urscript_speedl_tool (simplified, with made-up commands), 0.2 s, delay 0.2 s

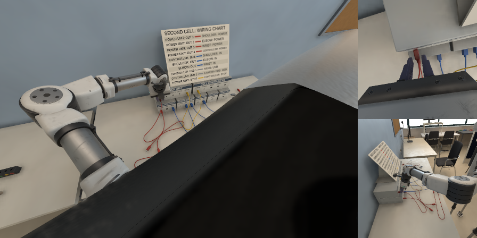R -116 500 565, -11 93 35, 96 0 29, 23. Base. Head -37 51. Camera 634, 0 78 63, 100 0 0

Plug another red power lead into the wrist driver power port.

speedl(in_tool([-0.200, 0.000, -0.126, 0.00, 0.00, 0.00]), a=5)
rq_move(202)
set_base([0.000, 0.000, 0.00])
set_head([0.00, 0.00])
